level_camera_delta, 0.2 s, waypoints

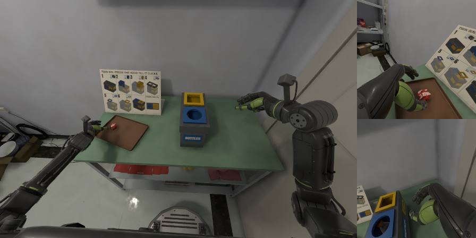R 253 327 386, -62 65 44, 57 -1 82, 23, tips 15 28 125, 24 66 125, 6 66 125, -10 40 66, -21 39 59. L -452 568 475, 33 62 71, 91 -1 -42, 68, tips 15 -5 124, 24 -89 126, 6 -88 125, -10 -40 66, -21 -39 59. Base. Head 3 47. Camera 643, 0 73 68, 100 0 0

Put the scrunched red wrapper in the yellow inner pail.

R500500500500500500499t500499499i500500500m500499500r500500500l500500500 L502500500500500500501t500501500i500500500m500500500r500500500l501500500 B500500500
